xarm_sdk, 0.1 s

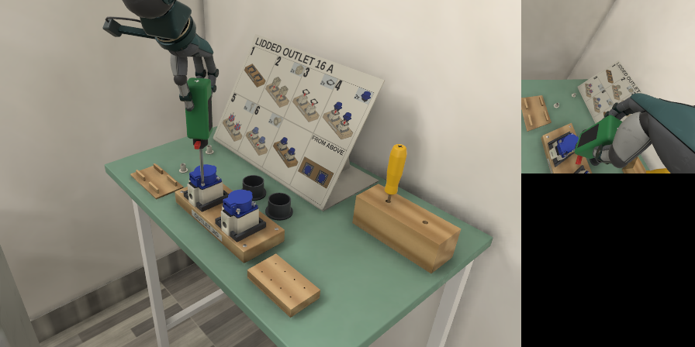R 381 -416 272, -1 -2 -100, 61 -79 1, 37, tips 13 20 124, 24 69 125, 8 75 125. Base. Camera -371 -174 608, 75 -38 -54, -44 -90 1
arm.set_servo_cartesian([380.6, -416.4, 272.0, 179.7, 1.3, 37.8])
arm.set_gripper_position(326)
arm.move_thumb(12.6, 20.4, 123.7)
arm.move_index(24.5, 69.5, 124.9)
arm.move_middle(7.7, 74.9, 125.0)
base.move(0.0, 0.0, 0.0)

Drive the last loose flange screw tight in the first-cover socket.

arm.set_servo_cartesian([378.7, -416.1, 264.0, 179.9, 0.8, 37.3])
arm.set_gripper_position(195)
arm.move_thumb(18.5, 59.3, 109.0)
arm.move_index(21.9, 51.0, 119.0)
arm.move_middle(6.0, 53.7, 117.3)
